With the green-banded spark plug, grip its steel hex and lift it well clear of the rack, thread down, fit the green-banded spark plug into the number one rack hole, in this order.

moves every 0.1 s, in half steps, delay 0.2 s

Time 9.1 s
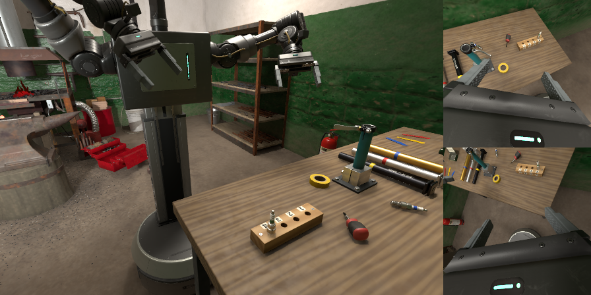C523 R464513400564576487456522413110e368426394 L563523431500566425401509508110e586468540

hold
R510506490500498500500
R526514471497494500500
R545526450494490499500
R560540432492488499500e546548445
R564550427492486499500e550556442
R564556427492486499500e550562442
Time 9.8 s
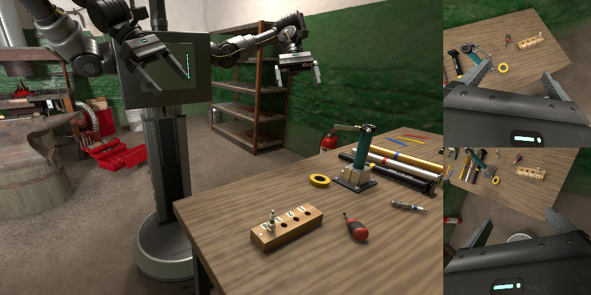C523 R471517393565575489461520410110e372431388 L563523431500566425401509508110e586468540

R560558430493486497500e544570444
R557562429492486499500e537586442
R557566429492486499500e538588446
R556568430490486497486e542578460
R555570433490484497500e547570469
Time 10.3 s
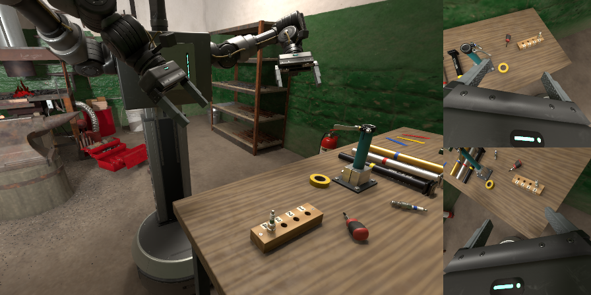C523 R487532374566574492473514405110e385448373 L563523431500566425401509508110e586469540

R554572439492484499472e549576472
R556574440493486497500
R554576442492486496460
R554578444490486497460
R556578448490486497460e557586494
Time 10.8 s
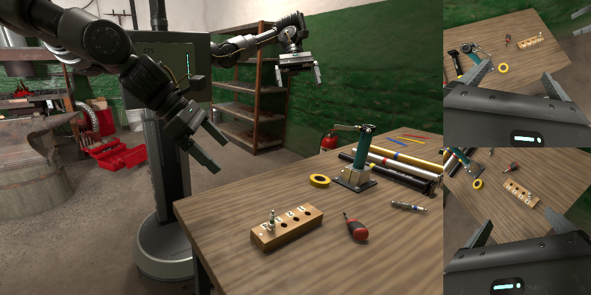C523 R502552357568573497487507401110e397469365 L563523431500566425401509508110e586468540

R556572458492488499465e553586499
R550566467493490497466e553572506
R539550479496494498500e546552509
R529536489
R519520496
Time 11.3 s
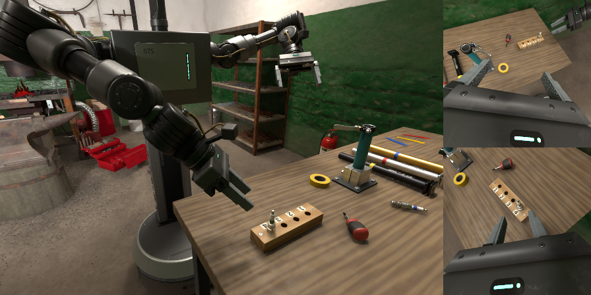C523 R515571345569572500499501400041e412490364 L564523431500566425401508508110e586468540

R512512499
hold
hold
R500502500
R512512499
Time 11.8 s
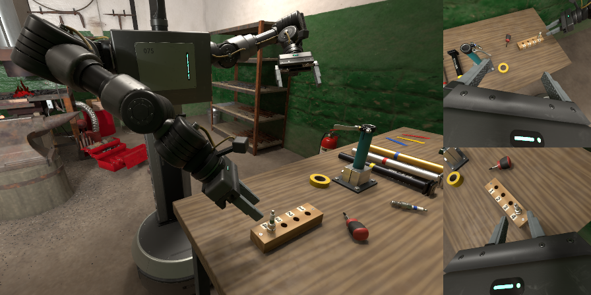C523 R519575344570572500499501400041e418496365 L563523431500566425401508508110e586468540

R524526500
R534536500498498501500
R539540499
R534534500
R524524500
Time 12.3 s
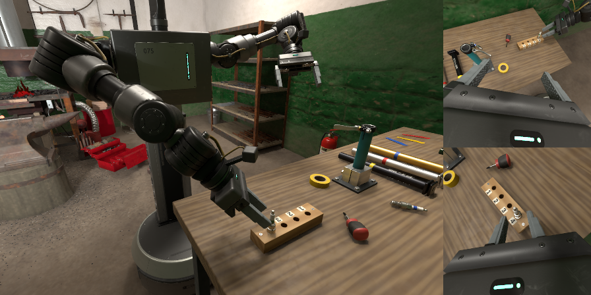C523 R525581344569572500500500400041e423500367 L563523431500566425401509508110e586468540

R512512499
hold
hold
R500498500500500500460
hold
hold
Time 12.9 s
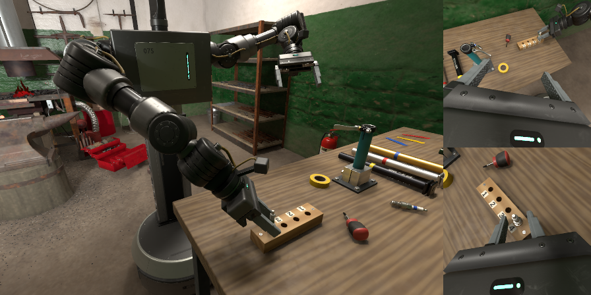C523 R529585344569572500500500400041e429507371 L563523431500566425401508508110e586468540

hold
hold
hold
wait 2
R500486500
R500470500
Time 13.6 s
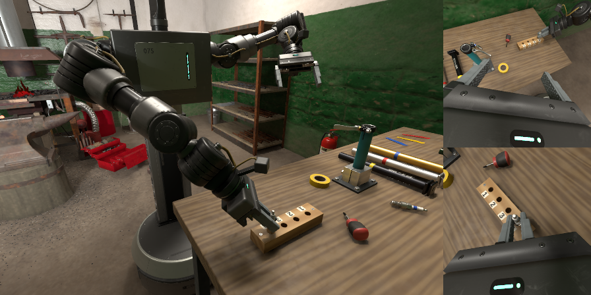C523 R529585344569572500500500400015e430506371 L563523431500566425401508508110e586468540

R500460500
R500454500
R502434503
R510414507
R528404519500500500500
